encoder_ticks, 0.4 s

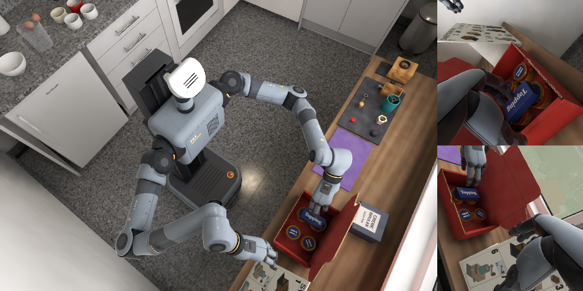R joints 43 76 -10 122 80 -88 13, 544 -264 250, 12 -17 -98, 84 54 1, 96, tips 17 -13 122, 29 106 123, 6 107 125, -18 107 121. L joints 59 44 -40 93 85 -69 -43, 650 55 101, 30 -4 -95, -3 100 -5, 60, tips 16 -8 124, 27 -85 125, 6 -85 125, -13 -40 66. Torso joints 534. Base. Camera 536 -339 1175, -31 30 -90, 79 61 -6
2542,2910,1939,3441,2957,1051,2192,96,17,-13,122,29,106,123,6,107,125,-18,107,121,2724,2554,1597,3111,3018,1265,1557,60,16,-8,124,27,-85,125,6,-85,125,-13,-40,66,534,0,0,2048

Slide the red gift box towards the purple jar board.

2543,2910,1939,3441,2957,1051,2192,96,17,-13,122,29,106,124,6,107,125,-18,107,121,2654,2599,1611,3132,3035,1288,1490,60,16,-8,124,27,-85,125,6,-86,125,-13,-41,66,534,0,0,2048
